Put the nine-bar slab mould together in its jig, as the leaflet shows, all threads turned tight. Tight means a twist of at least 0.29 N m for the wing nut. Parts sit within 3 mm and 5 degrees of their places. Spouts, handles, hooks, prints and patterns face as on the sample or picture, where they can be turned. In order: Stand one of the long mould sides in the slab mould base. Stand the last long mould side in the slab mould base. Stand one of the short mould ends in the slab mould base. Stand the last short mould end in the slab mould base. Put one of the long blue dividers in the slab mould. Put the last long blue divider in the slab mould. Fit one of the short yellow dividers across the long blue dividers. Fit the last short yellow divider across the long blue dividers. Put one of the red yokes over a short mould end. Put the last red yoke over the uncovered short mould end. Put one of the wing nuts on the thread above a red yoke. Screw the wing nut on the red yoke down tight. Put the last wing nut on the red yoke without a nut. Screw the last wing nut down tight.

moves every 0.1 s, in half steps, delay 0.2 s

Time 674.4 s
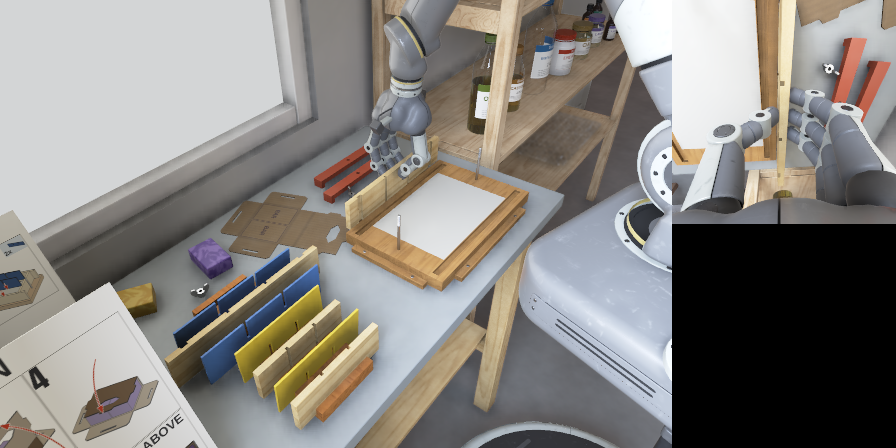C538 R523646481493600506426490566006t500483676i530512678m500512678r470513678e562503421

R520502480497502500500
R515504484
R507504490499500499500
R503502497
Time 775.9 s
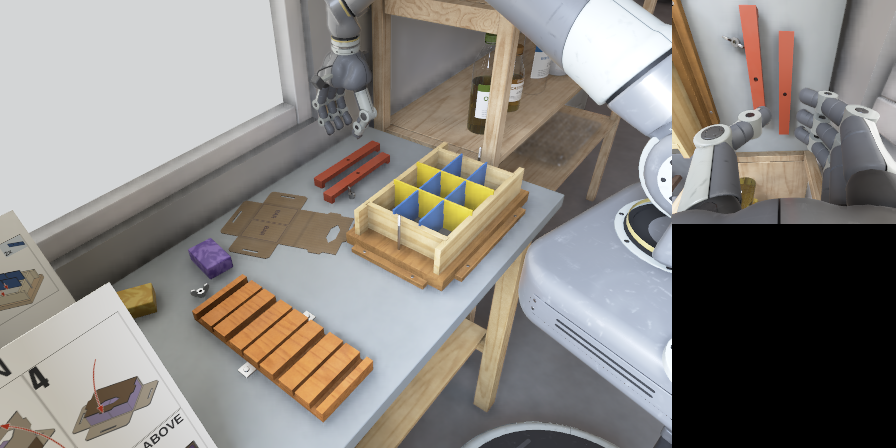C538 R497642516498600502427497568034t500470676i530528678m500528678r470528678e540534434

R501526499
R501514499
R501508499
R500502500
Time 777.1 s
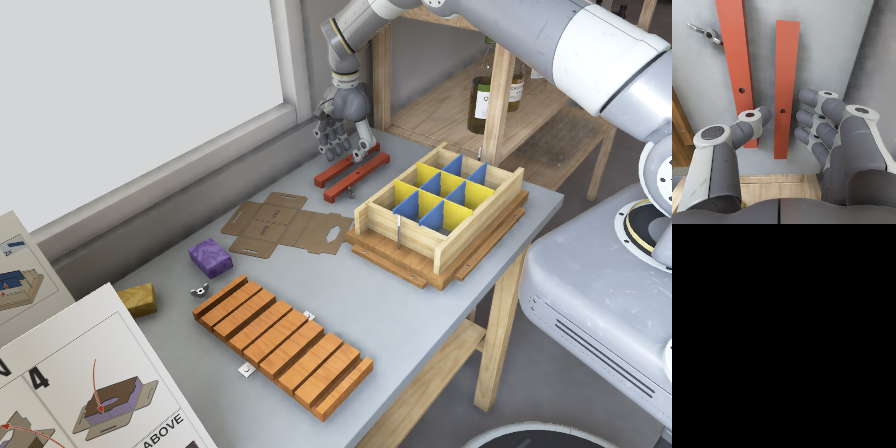C538 R496658517497600503426496567034t500470676i530528678m500528678r470528678e538542437

hold
hold
R500500500
hold
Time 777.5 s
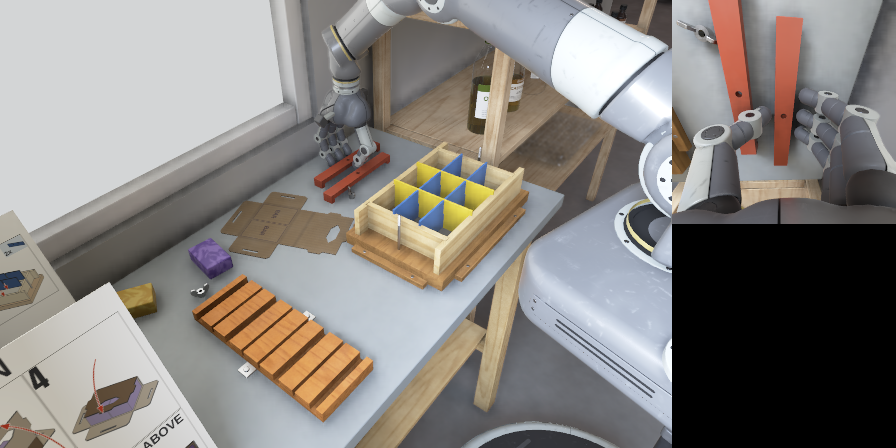C538 R496661517497600503426496567034t500470676i530528678m500528678r470528678e538544437

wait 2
Rt500504500i500495500m500495500r500494500
hold
Rt500504500i500495500m500495500r500494499
Rt500504500i500495500m500495500r500494499
Rt500504500i500495500m500495500r500494500
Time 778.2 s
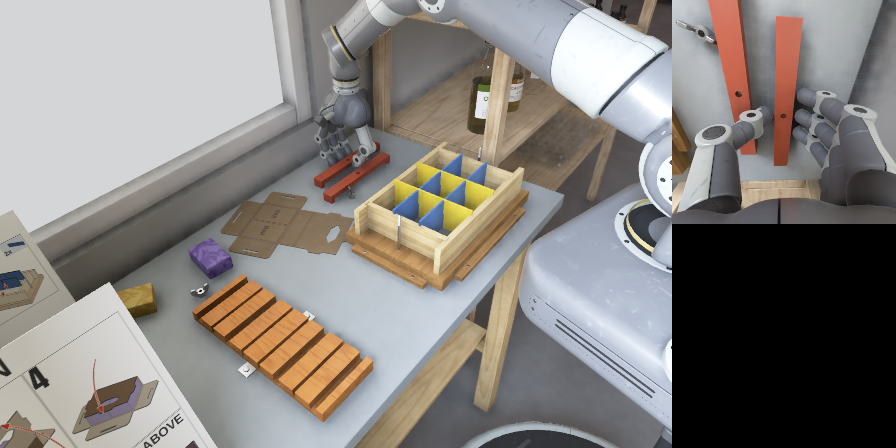C538 R496661517497600503426496567028t500473676i530524678m500524678r470524679e538544437

Rt500499500i500495500m500495500
Rt500502500i500499500m500499500r500499500
Rt500508497i500497498m500498498r500498498
Rt500515495i500495498m500496498r500496498
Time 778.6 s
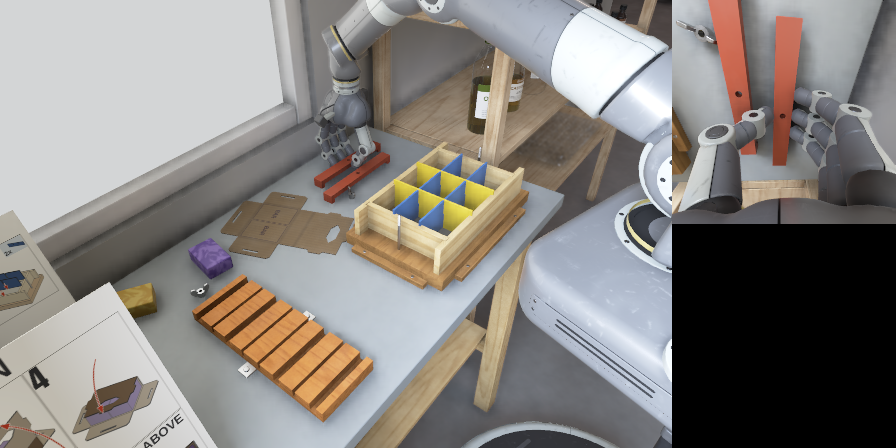C538 R496661517497600503426496567022t500474676i530520679m500520678r470519679e538544437

Rt500515494i500493497m500494497r500494497
R500492500t500514495m500493498r500493498
R500480500
R500470500r500492498
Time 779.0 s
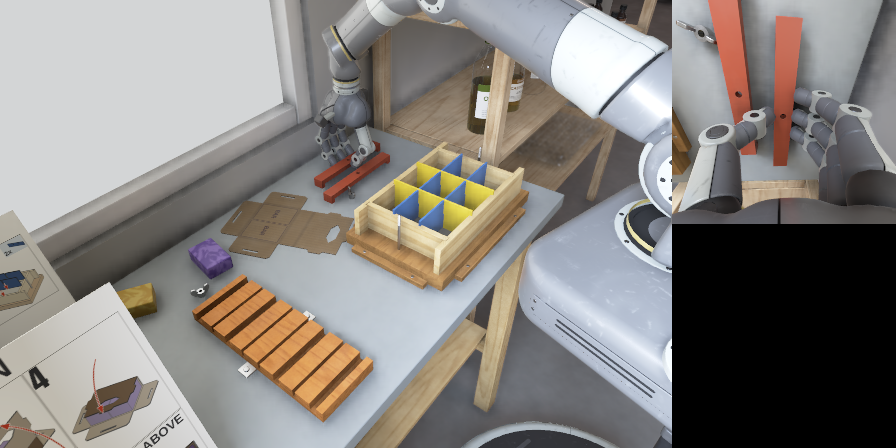C538 R496661517497600503426496567020t500477675i530520678m500520678r470520678e538544437

R500466500
R500472500
R500486500
R500494500
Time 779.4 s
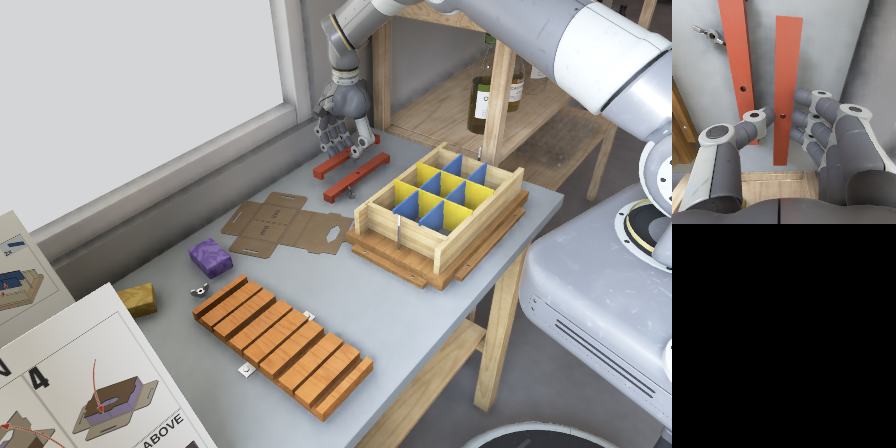C538 R496655517497600503426495567020t500476675i530520678m500520678r470519678e538541436

hold
hold
hold
R500488500
R500468500
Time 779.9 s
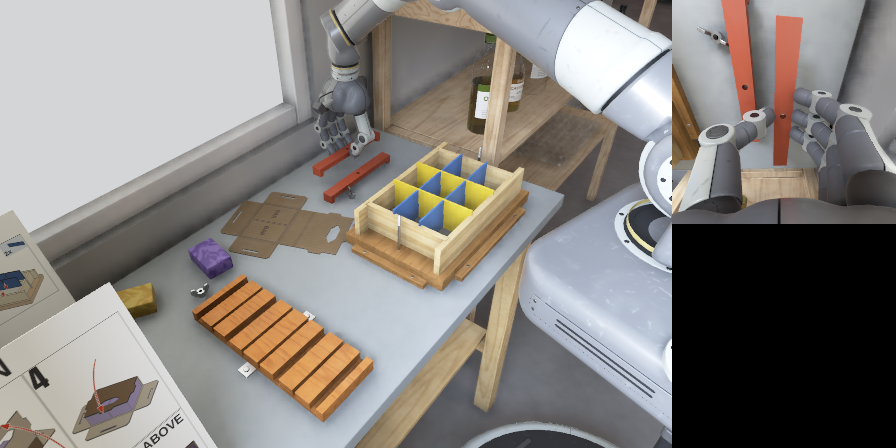C538 R496653517497600503426496567020t500476675i530520678m500520678r470519678e538540436

R501438499
R503418494
R507412479500488500500
R511422455500474500500
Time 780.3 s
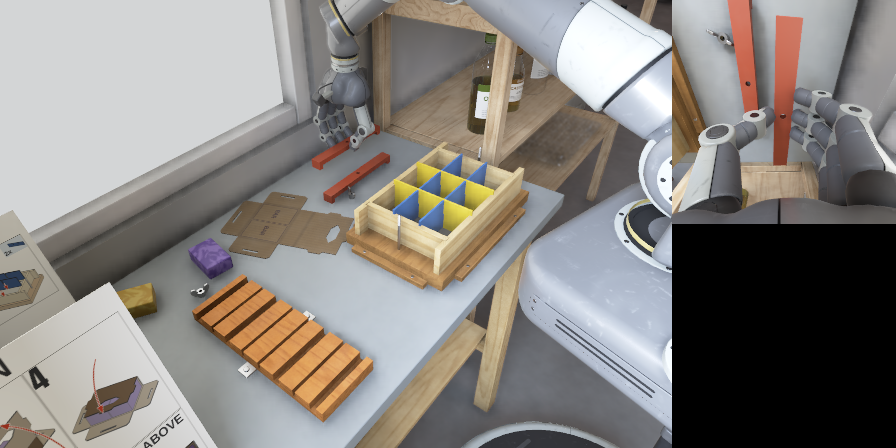C538 R496646517497600503426496567020t500476675i530520678m500520678r470519678e539536434

R519452426500460500500
R526482405499448499500
R529496396499444499500
R527498395500444500500
